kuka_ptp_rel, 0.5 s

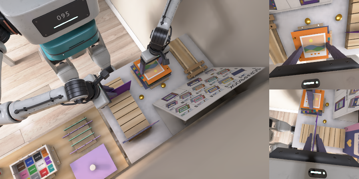R joints 82 29 -77 103 95 -76 -13, 427 15 130, -3 43 -90, 100 -5 -6, 17. L joints 96 62 -103 118 89 -82 53, 395 273 55, 0 0 -100, -5 -100 0, 107. Torso joints 279. Base. Camera 664 -62 859, -25 22 -94, 57 82 4

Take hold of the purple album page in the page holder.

R: PTP_REL {A1 -0.25, A2 0.12, A3 -0.12, A4 0.19, A5 -0.24, A6 0.20, A7 0.01}
R: GRIP(0.0)
L: GRIP(121.8)
